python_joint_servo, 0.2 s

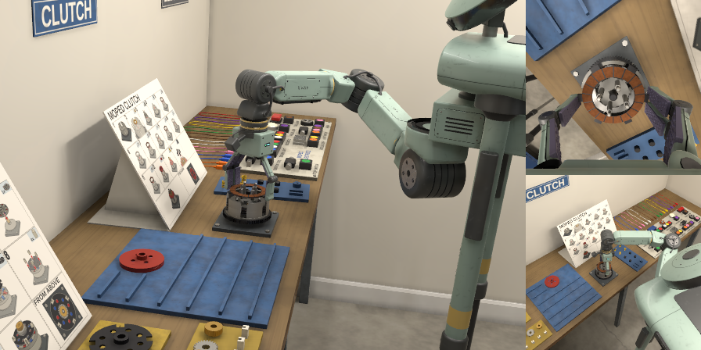R joints 49 106 -75 119 -69 95 -5, 616 91 902, -1 0 -100, 97 -23 -1, 100. Torso joints 582. Base. Camera -13 1371 1426, 40 -86 -32, -89 -44 6
arm.servo_j([0.863, 1.842, -1.317, 2.072, -1.205, 1.657, -0.082])
arm.gripper.move(0.100)
torso.move(0.582)
base.move(0.000, 0.000, 0.000)

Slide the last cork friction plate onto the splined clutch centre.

arm.servo_j([0.864, 1.830, -1.333, 2.083, -1.222, 1.646, -0.087])
arm.gripper.move(0.099)
